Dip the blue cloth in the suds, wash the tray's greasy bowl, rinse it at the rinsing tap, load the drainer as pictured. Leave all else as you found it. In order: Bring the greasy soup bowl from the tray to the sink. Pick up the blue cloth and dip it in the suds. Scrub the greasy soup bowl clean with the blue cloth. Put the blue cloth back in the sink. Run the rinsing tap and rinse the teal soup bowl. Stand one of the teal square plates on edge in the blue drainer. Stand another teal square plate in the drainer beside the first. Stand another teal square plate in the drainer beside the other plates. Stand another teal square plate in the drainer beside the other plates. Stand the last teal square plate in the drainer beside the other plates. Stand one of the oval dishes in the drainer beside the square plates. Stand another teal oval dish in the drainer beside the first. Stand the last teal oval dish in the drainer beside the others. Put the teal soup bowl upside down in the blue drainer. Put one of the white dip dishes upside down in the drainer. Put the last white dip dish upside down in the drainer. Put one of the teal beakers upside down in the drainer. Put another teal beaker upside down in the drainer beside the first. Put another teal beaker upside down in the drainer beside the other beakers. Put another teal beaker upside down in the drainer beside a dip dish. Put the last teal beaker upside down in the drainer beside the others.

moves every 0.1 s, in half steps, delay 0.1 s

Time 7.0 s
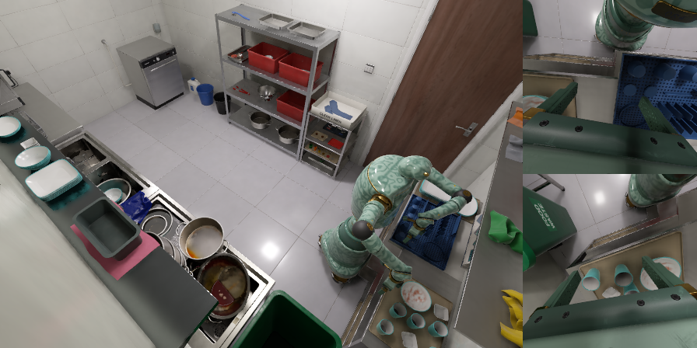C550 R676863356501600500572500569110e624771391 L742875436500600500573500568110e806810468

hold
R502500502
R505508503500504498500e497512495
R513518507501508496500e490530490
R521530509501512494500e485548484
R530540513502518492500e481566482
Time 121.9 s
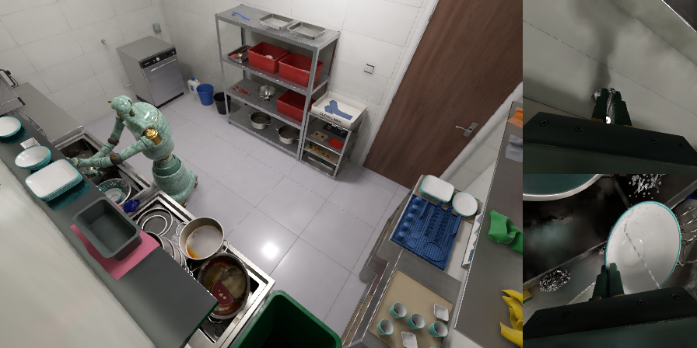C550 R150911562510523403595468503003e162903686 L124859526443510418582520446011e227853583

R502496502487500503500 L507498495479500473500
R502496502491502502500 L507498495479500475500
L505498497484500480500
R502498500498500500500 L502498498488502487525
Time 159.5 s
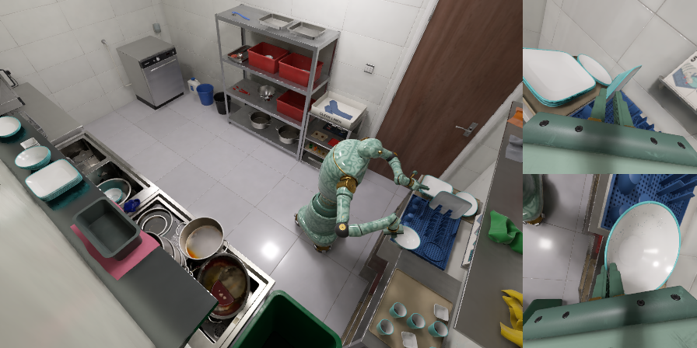C550 R720879437541591499591459488003e628849432 L817879539594525476490451413017e775880620

L531536576460500532500
L538546582458500532500
L538548582460500532500
L538548582460500532500
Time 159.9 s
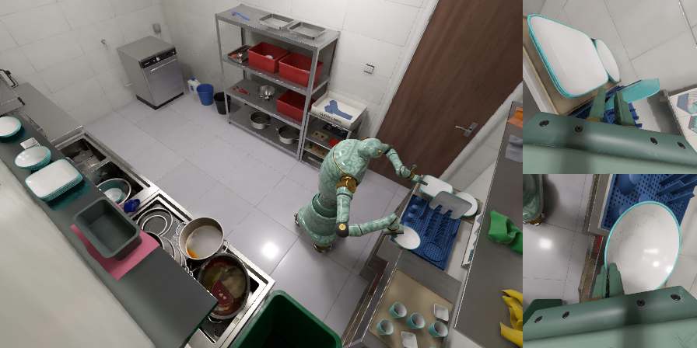C550 R720879437541591499591459488003e628849432 L825888554587537468503430429017e771875643

L538548582460500532500
L536548581461502530500
L536546579461502530500
L536544579461500530500
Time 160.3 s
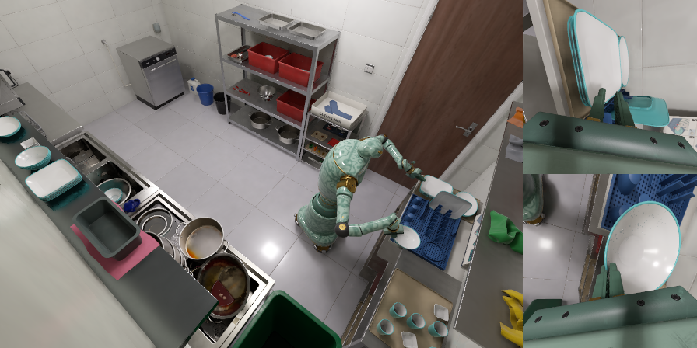C550 R720879437541591499591459488003e628849432 L834899573576545454524414455017e763865662

L532540572465500529500
L523530554473502521500
L515518536483502513500
L506510518490500508500
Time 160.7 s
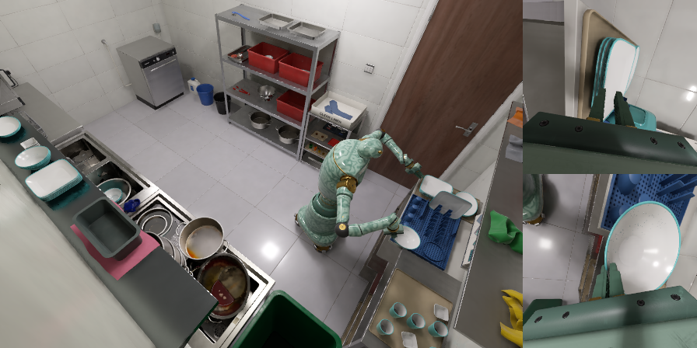C550 R720879437541591499591459488003e628849432 L838905583570547446536412469017e759859669

hold
L500500500500500500500
L500498500
hold
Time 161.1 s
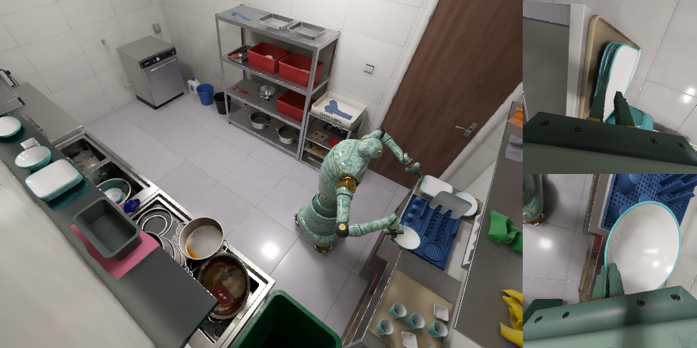C550 R720879437541591499591459488003e628849432 L839906583569547445537412471017e759859669

hold
L503504497
L506508491
L511512486500498500500
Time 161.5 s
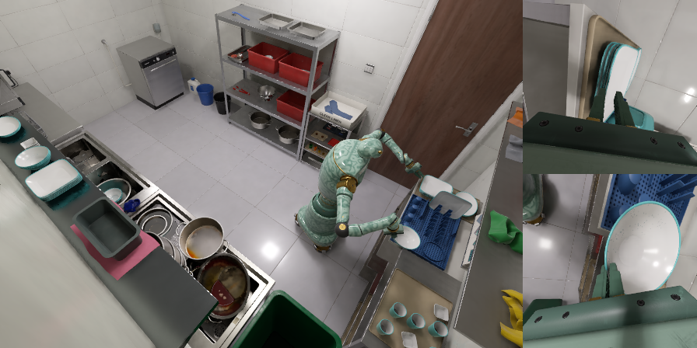C550 R720879437541591499591459488003e628849432 L839907582569547445537412471017e759860668

L518512483500496500500
L518510483
L515506487
L510502492
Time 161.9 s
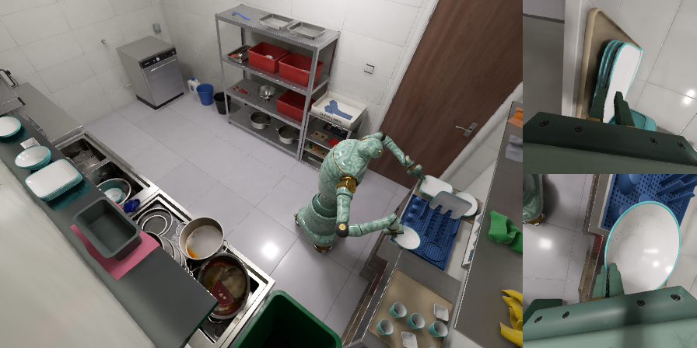C550 R720879437541591499591459488003e628849432 L843909579570547446537412472017e762864664

L505500495
hold
hold
L500498502500500500483
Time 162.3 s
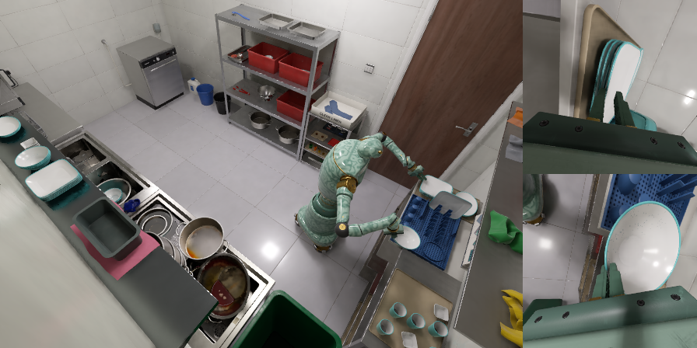C550 R720879437541591499591459488003e628849432 L844909578570547446537412471015e762865663

hold
hold
L500496500
hold
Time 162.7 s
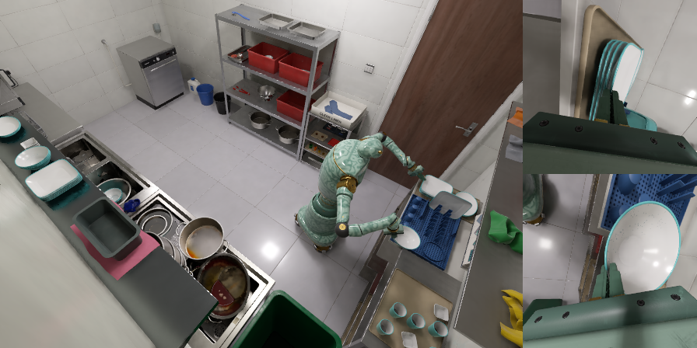C550 R720879437541591499591459488003e628849432 L844909578570548447538412471003e762865663

L495492503500500500500
L488488508502500502500
L478482518505500507500
L468478524506500510500
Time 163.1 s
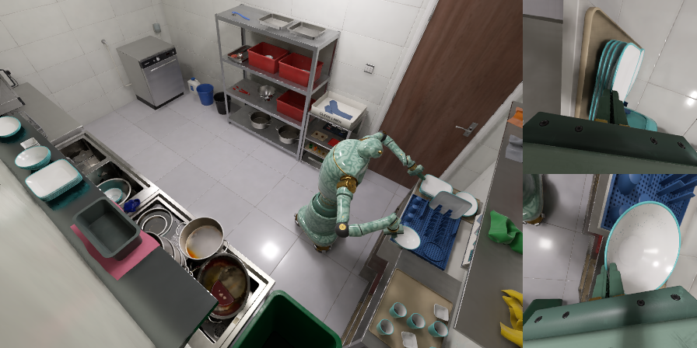C550 R720879437541591499591459488003e628849432 L841907581568552448541415468003e762861665

L463478529508500512500
L461484528510500512500
L471492522508500510500
L481498514505500507515
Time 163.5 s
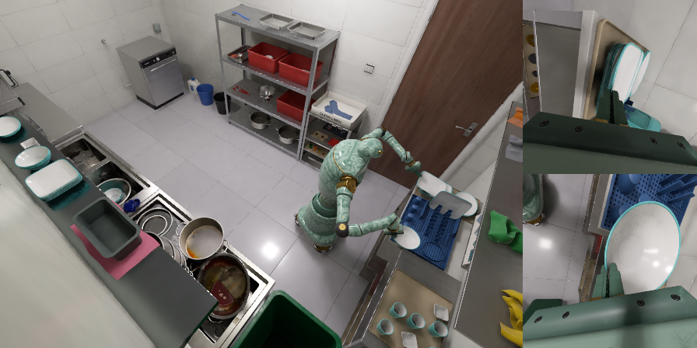C550 R720879437541591499591459488003e628849432 L834904586564560452548420463004e759854670

L490500508
hold
hold
L500500500
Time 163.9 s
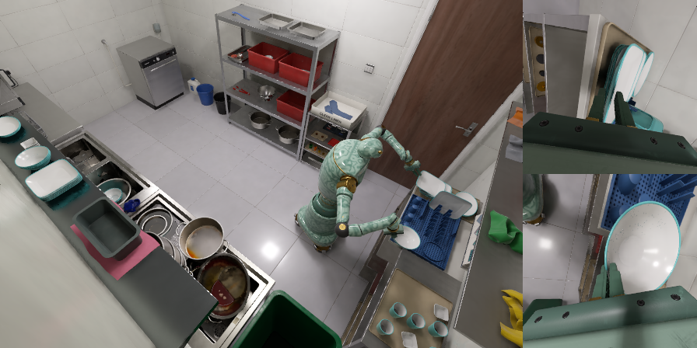C550 R720879437541591499591459488003e628849432 L833904587563561452549421463018e758853671

L502502498
L505504497
L508506493
L508508491
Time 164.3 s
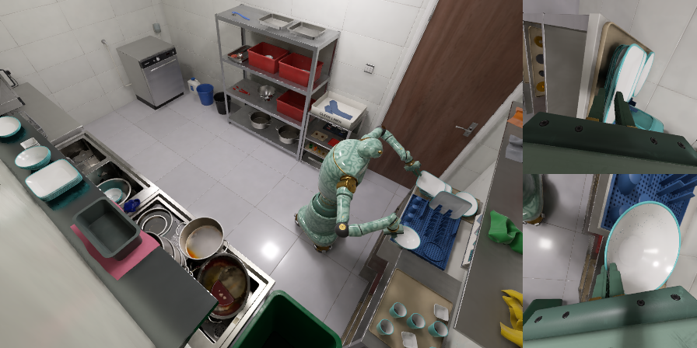C550 R720879437541591499591459488003e628849432 L834905586563561452549421463018e759854670

L508508493
L507506497
hold
L500500500
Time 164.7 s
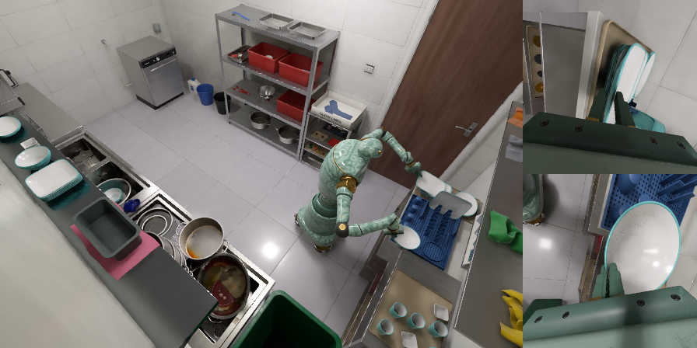C550 R720879437541591499591459488003e628849432 L836907585563561452549421463018e760856669

hold
L498500500500500500482
hold
hold
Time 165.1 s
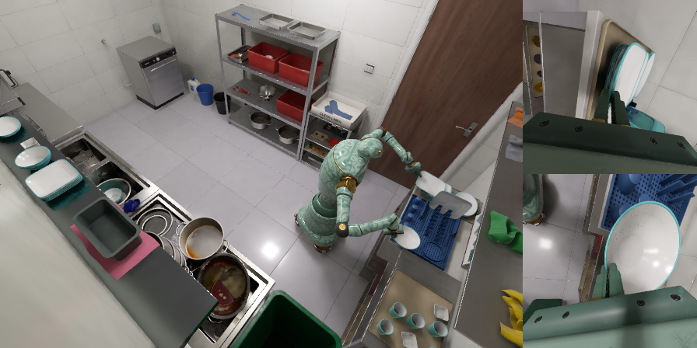C550 R720879437541591499591459488003e628849432 L836906584563561452549421463003e760856669

hold
L498496502
L497484503498500500500
L498462502495500495500
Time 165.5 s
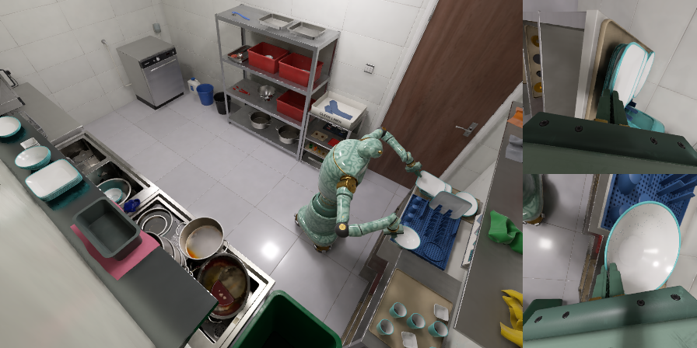C550 R720879437541591499591459488003e628849432 L835905585563561452549421463003e760855669

L500434500492500490500
L500414498490500488500
L502408498490500488500
L504416499492500488500
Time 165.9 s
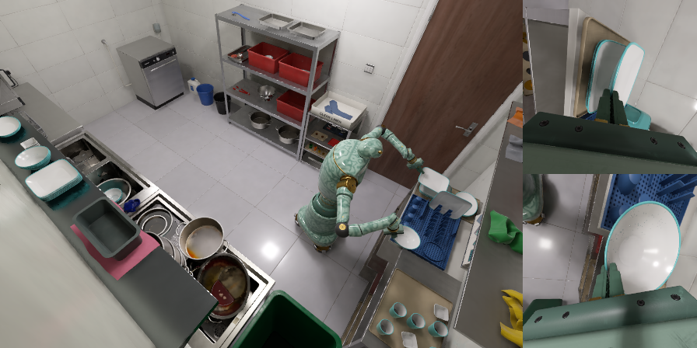C550 R720879437541591499591459488003e628849432 L836890585567554449543416467003e758850672

L503438497494500490500
L502460498
hold
hold
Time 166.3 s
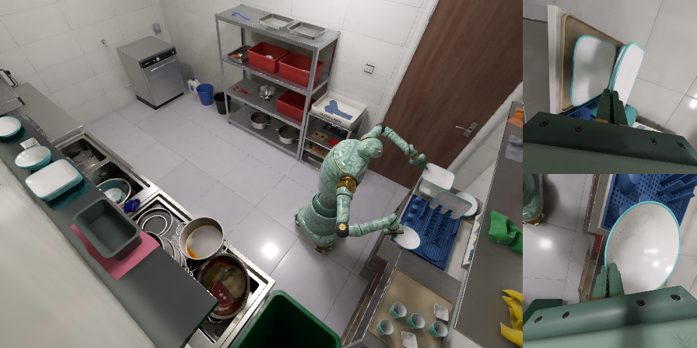C550 R720879437541591499591459488003e628849432 L836881584569551448540414469003e758848673

L500496500
L500496500497500497500
hold
hold
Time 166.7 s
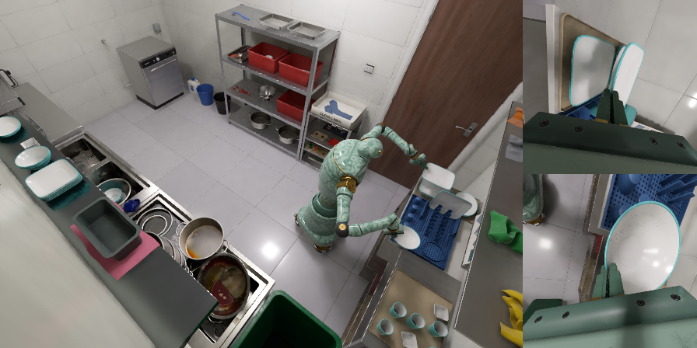C550 R720879437541591499591459488003e628849432 L836881584569550448540413470003e757848673

hold
L502482492505502495500
L506464483512502490500
L513440470522504482500
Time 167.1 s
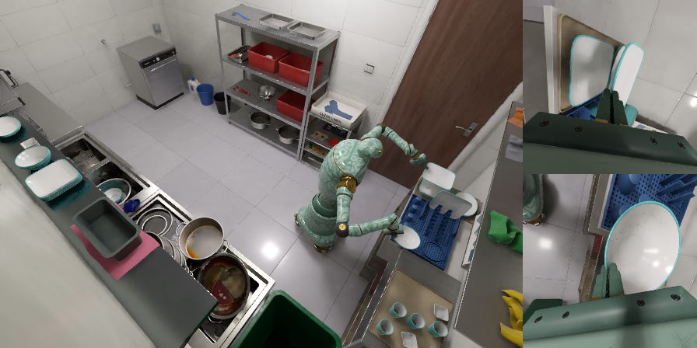C550 R720879437541591499591459488003e628849432 L837878582570551450537414465003e759849671

L517422459532506476500e548508449
L521408451536506473500
L522400445539506472500
L522400445539506472500
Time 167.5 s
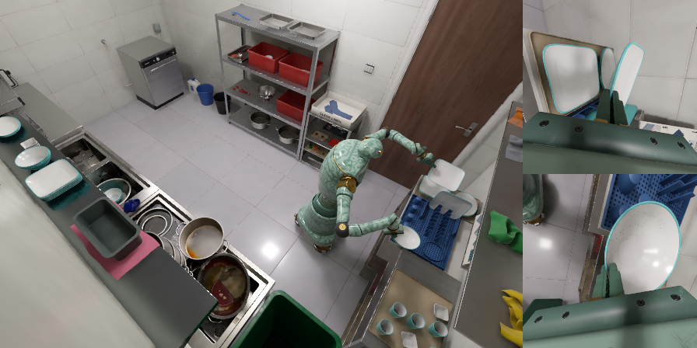C550 R720879437541591499591459488003e628849432 L842860573577551461521423440003e771850658

L522398447539506472500
L522396447539506472500
L522400447539508472500
L518404445539508470500
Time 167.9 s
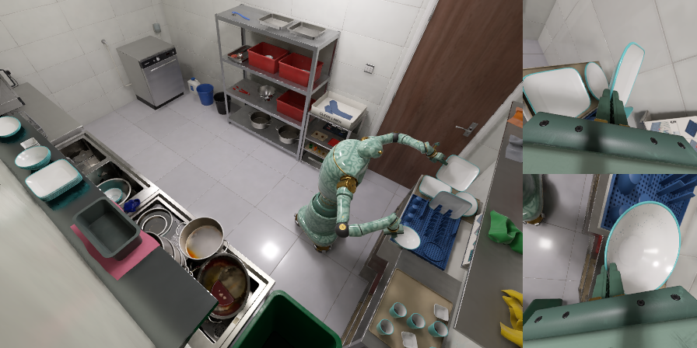C550 R720879437541591499591459488003e628849432 L847839561584546473505443418003e781845639

L511410441539506470500
L492430433539506472500
L476450421538508473500
L459472414536508473500
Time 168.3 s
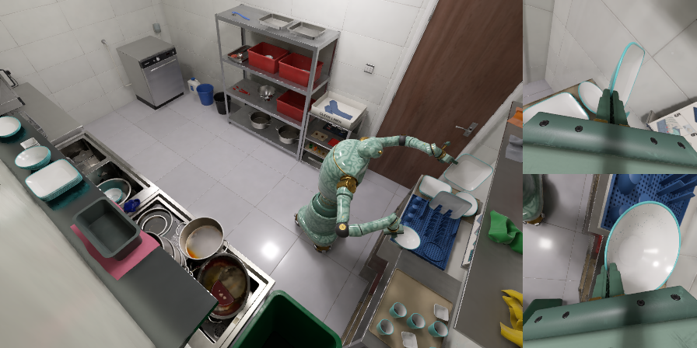C550 R720879437541591499591459488003e628849432 L846824547591536481492471405003e785838621

L448486407536506473500
L441490403538506473500e496478413
L441492403538506475500
L444496408534508477500
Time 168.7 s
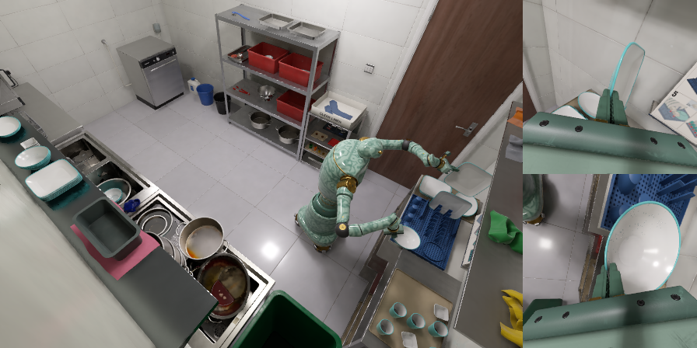C550 R720879437541591499591459488003e628849432 L835822526596523486485502401003e784833602

L450508418531508480500
L464532441524506483500
L475558462515504489500
L489588483506502493500
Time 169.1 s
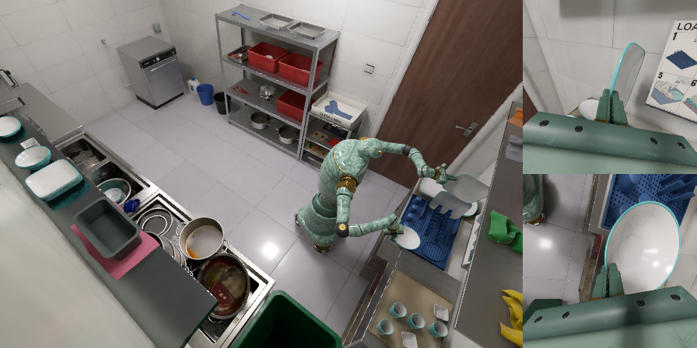C550 R720879437541591499591459488003e628849432 L827831512598514485483522404003e782836591

L498602498
L501606504500500500500e503548507
L501598504
L499572504
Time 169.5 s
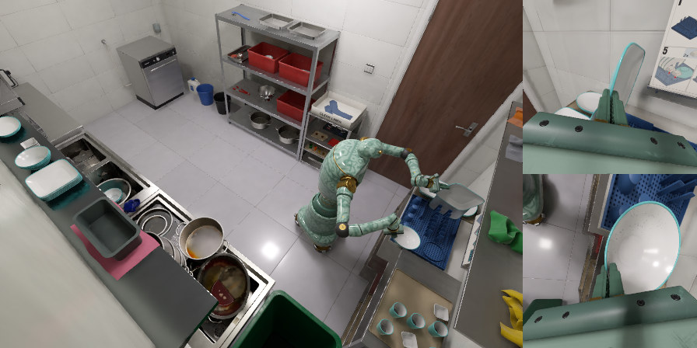C550 R720879437541591499591459488003e628849432 L827851512598513485483522404003e783846592

L499548504
L500522502
hold
L498498502
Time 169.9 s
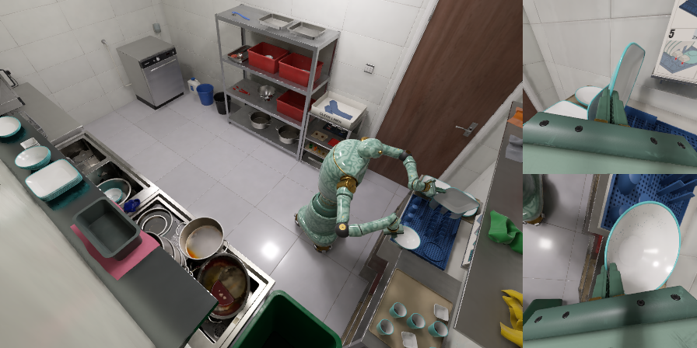C550 R720879437541591499591459488003e628849432 L827858512598514485483523404003e782850592

L498496502500500498500
hold
hold
hold
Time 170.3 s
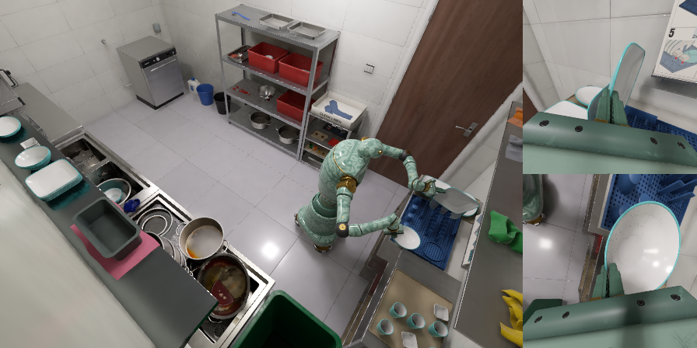C550 R720879437541591499591459488003e628849432 L827858512598514486483523404003e782850592

L502504502495500495500
L503514505494502490500
L507530508491502486500
L507544506489502485500
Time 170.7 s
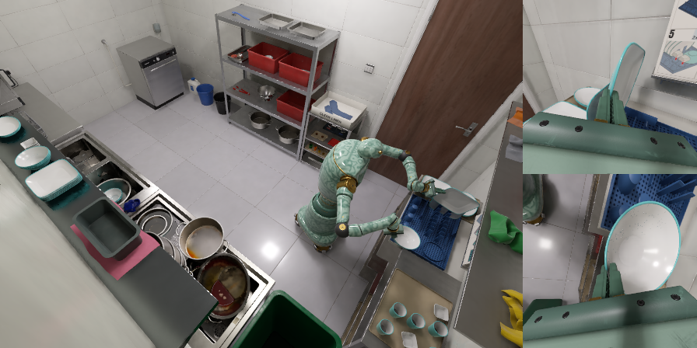C550 R720879437541591499591459488003e628849432 L828863513599506484483519403003e782852594

L505554505489502485500
L503560505490502488500
L501564504490502490500e490532498
L500564502490502490500
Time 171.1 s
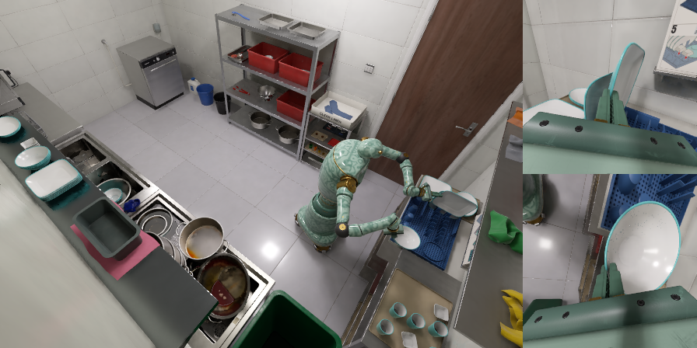C550 R720879437541591499591459488003e628849432 L829875514598498482483514402003e781860594

L501560504489502496500
L504558509487500501500
L507546514487500505500
L511536517488498508500
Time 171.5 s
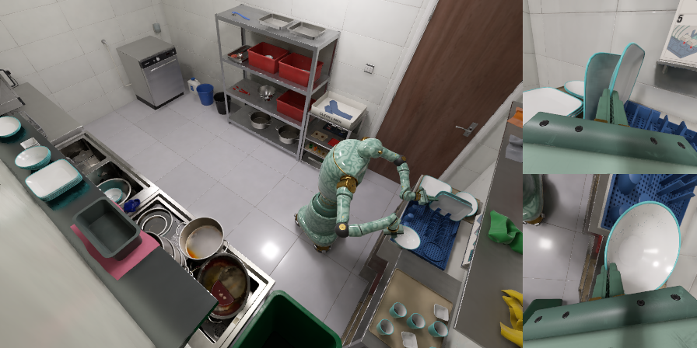C550 R720879437541591499591459488003e628849432 L830887514598496481481505402003e779866594

L509520514490498506500
L508510512495498503511
L506506510
hold
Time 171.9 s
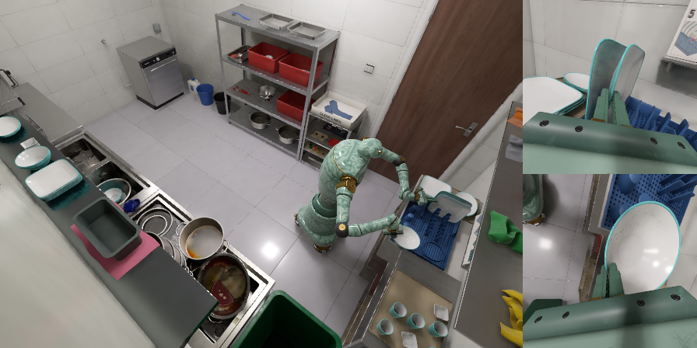C550 R720879437541591499591459488003e628849432 L831890516598499481481499402014e778868596

hold
hold
hold
hold
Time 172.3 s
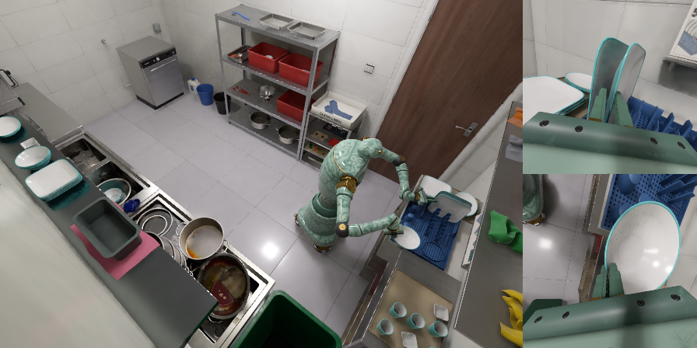C550 R720879437541591499591459488003e628849432 L831890516598499482481499402014e778868595

L485500503
L470498508
L454492515495500503500e501512515
L444486523490498506500e499514522
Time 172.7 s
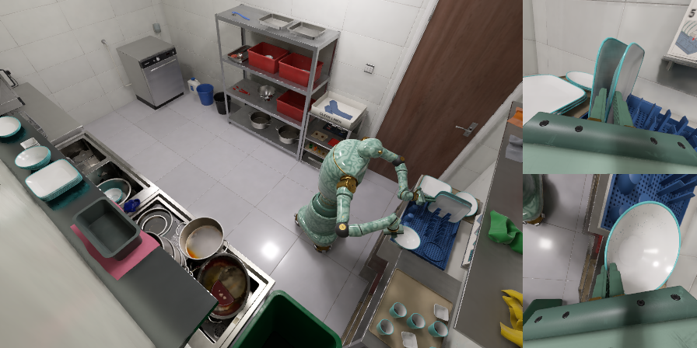C550 R720879437541591499591459488003e628849432 L824890518598501481481497402014e778869597

L448474534483498513500
L460458545473500521500
L474450554465500527500
L485448558461498528500
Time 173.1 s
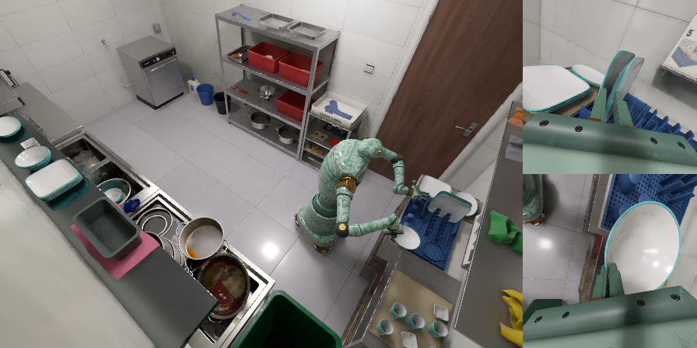C550 R720879437541591499591459488003e628849432 L816881528597513480484474405014e779872608

L497464563459498530500
L508488567459498530503
L520518576460500532500e495484597
L529538582460500532500e488478612
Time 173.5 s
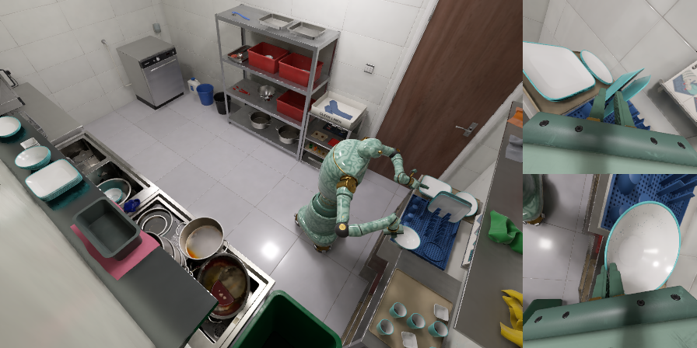C550 R720879437541591500591459488003e628849432 L818880541593527475493448415017e779870626

L533548583459500530500e478476614
L535552583459500530500
L535554585460500532500
L533552583460500532500
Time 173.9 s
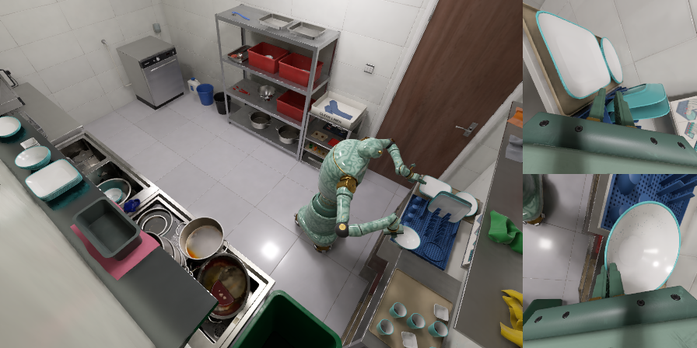C550 R720879437541591499591459488003e628849432 L826893561584540465510423437017e772865649

L533550583460500532500
L534550581460500532500
L533548577461500530500
L530544572465502527500
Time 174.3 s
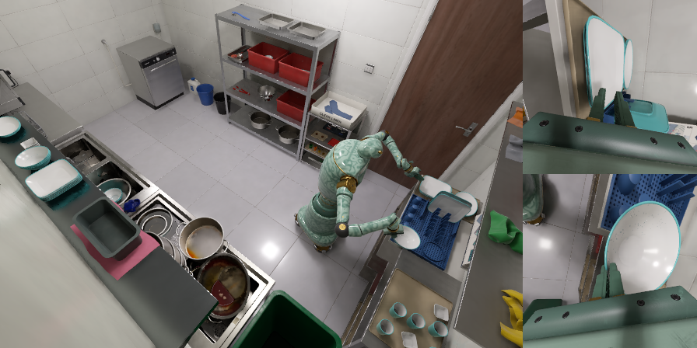C550 R720879437541591499591459488003e628849432 L834904577575546452530413462017e763858665

L523532556473502521500
L513520535483500515500
L506510518490500508500
hold
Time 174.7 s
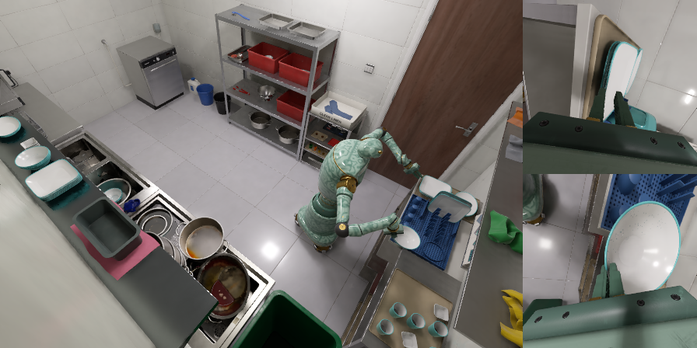C550 R720879437541591499591459488003e628849432 L837908584570547446538412472017e760855669

hold
hold
hold
hold
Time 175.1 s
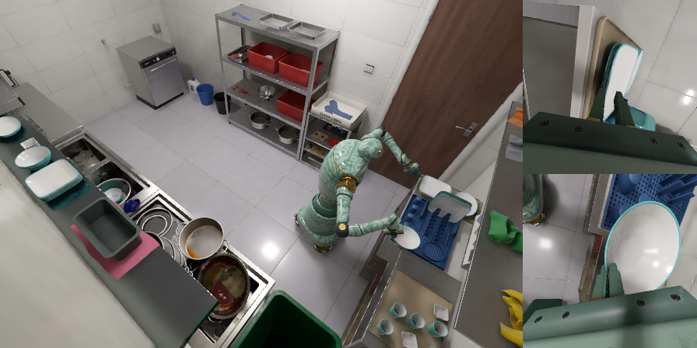C550 R720879437541591499591459488003e628849432 L837908584570547446538412472017e760855669

hold
L498500500
hold
hold
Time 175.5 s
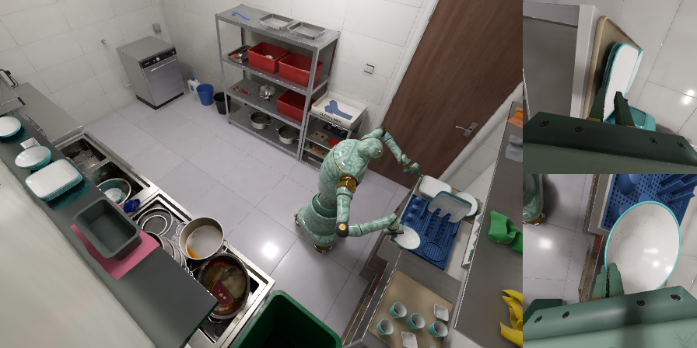C550 R720879437541591499591459488003e628849432 L836908584570547446538412472017e760855669

hold
L503504495
L510508492
L517514487500498500500
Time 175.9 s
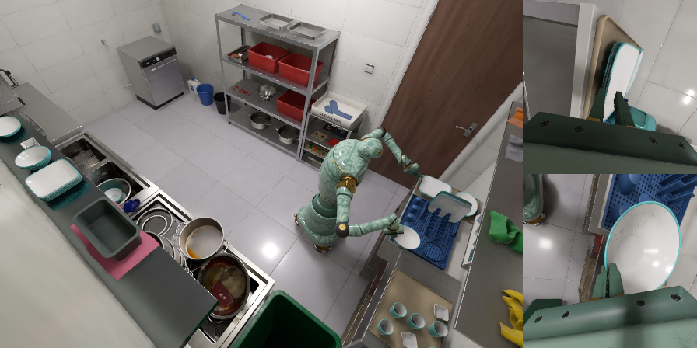C550 R720879437541591499591459488003e628849432 L838909583570547447538412472017e761857668

L522516484
L520512482
L517506485
L512500490
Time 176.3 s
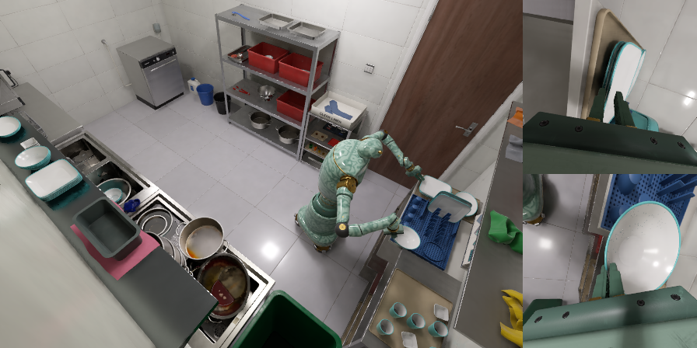C550 R720879437541591499591459488003e628849432 L842912579570547447538412472017e764860664

L507500495
L502500498
hold
hold
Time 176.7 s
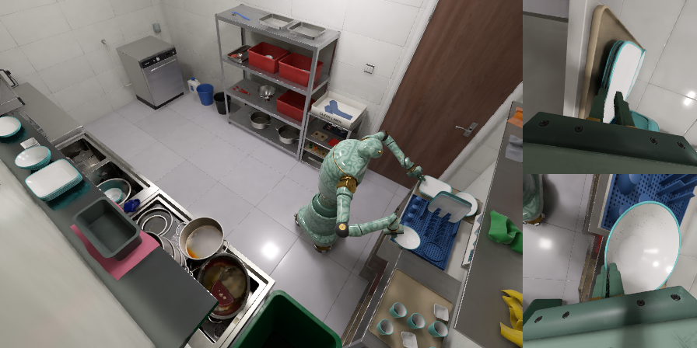C550 R720879437541591499591459488003e628849432 L843912578570547447538412472017e764861663

L500498502500498500483
hold
hold
hold
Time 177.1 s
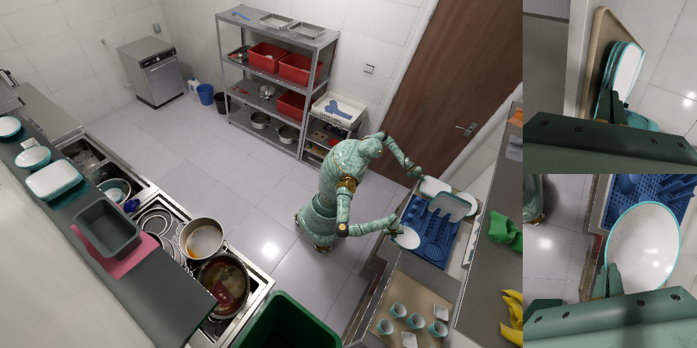C550 R720879437541591499591459488003e628849432 L843912579571548448538412472003e764861663

L498496500
L493492503500500500500
L488486508502500502500
L480480518505500505500
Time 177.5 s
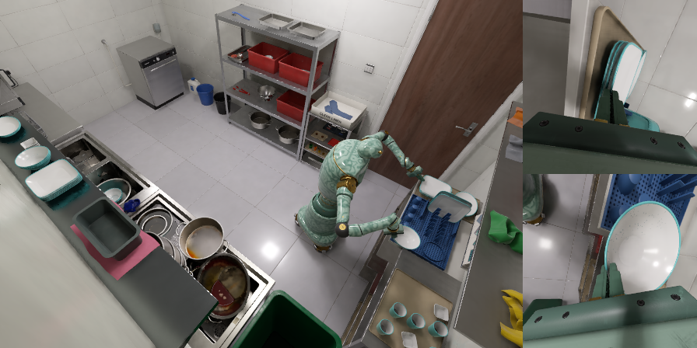C550 R720879437541591499591459488003e628849432 L842911579570549449540413471003e764859664

L470478524506500510500
L463478529508500512500
L462484527510500512500
L469492522508500510500
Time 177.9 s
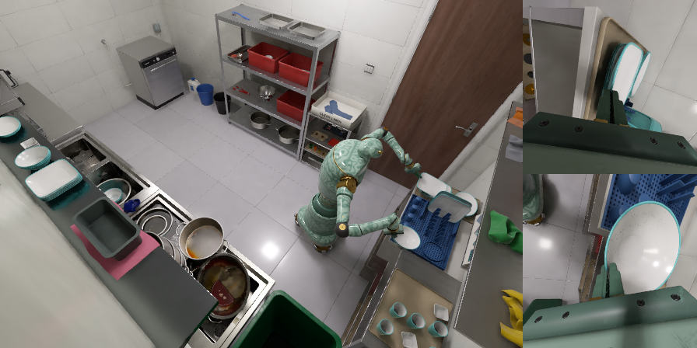C550 R720879437541591499591459488003e628849432 L835907585566558452547419465003e761852669

L479498514505500507515
L490502508
hold
hold
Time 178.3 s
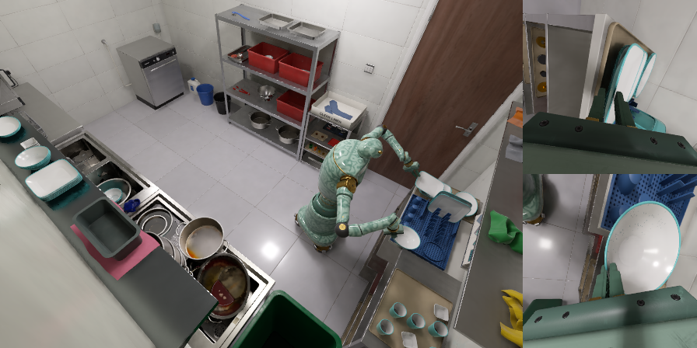C550 R720879437541591499591459488003e628849432 L832907587564561453549421463018e760851670

hold
L502500498
L505504497
L508506493
